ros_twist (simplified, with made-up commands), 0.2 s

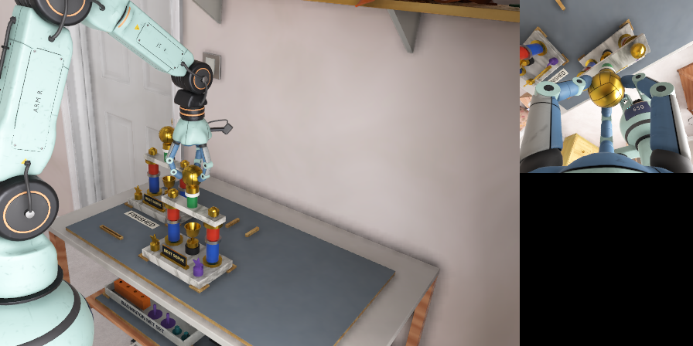R 396 -36 275, 2 1 -100, -90 -43 -2, 47, tips 0 -31 145, 27 16 144, -28 16 145. Base. Camera -352 -782 754, 74 53 -41, 60 -80 6

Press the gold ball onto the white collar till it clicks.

twist: {linear: {x: 0.000, y: 0.000, z: 0.046}, angular: {x: 0.00, y: 0.00, z: 0.00}}
gripper: {position: 0.032}
thumb: {thumb_x: 0.000, thumb_y: 0.000, thumb_z: 0.000}
index: {index_x: 0.000, index_y: 0.000, index_z: 0.000}
middle: {middle_x: 0.000, middle_y: 0.000, middle_z: 0.000}
cmd_vel: {linear: {x: 0.000, y: 0.000}, angular: {z: 0.00}}
